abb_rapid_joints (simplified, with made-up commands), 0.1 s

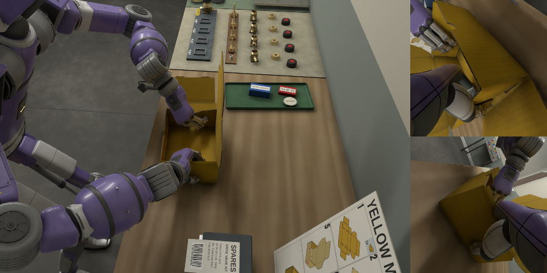R joints 96 57 -85 103 111 -29 -87, 532 -104 30, 51 24 -82, -18 97 16, 13, tips 17 38 123, 21 67 125, 4 65 125, -12 64 122. L joints 86 46 -75 123 29 -68 -13, 517 107 33, 58 38 -72, -29 92 25, 0, tips 13 -39 124, 22 -52 126, 3 -51 124, -12 -50 120. Torso joints 367. Base. Camera 604 -723 813, -5 70 -71, 100 9 1
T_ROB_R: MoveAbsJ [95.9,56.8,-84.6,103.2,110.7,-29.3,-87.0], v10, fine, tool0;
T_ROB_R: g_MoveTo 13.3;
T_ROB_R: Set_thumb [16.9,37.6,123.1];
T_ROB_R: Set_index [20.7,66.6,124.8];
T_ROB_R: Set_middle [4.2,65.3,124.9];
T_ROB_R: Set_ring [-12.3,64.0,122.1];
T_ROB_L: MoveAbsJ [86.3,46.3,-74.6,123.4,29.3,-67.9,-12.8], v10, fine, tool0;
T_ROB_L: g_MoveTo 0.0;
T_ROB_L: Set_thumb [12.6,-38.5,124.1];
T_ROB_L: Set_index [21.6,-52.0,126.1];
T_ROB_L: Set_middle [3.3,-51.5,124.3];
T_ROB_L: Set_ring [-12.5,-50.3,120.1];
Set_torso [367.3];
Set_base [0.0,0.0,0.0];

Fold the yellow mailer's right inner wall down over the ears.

T_ROB_R: MoveAbsJ [102.8,56.2,-92.8,106.3,97.9,-25.9,-71.6], v400, fine, tool0;
T_ROB_R: g_MoveTo 14.6;
T_ROB_R: Set_thumb [17.0,36.4,123.1];
T_ROB_R: Set_index [21.2,67.5,124.8];
T_ROB_R: Set_middle [4.2,66.7,124.9];
T_ROB_R: Set_ring [-12.3,65.4,122.1];
T_ROB_L: MoveAbsJ [84.8,46.4,-75.5,123.1,25.5,-67.1,-12.2], v60, fine, tool0;
T_ROB_L: Set_thumb [18.6,-69.2,109.7];
T_ROB_L: Set_index [18.9,-31.4,116.5];
T_ROB_L: Set_middle [4.4,-45.6,121.3];
T_ROB_L: Set_ring [-12.4,-49.8,119.9];
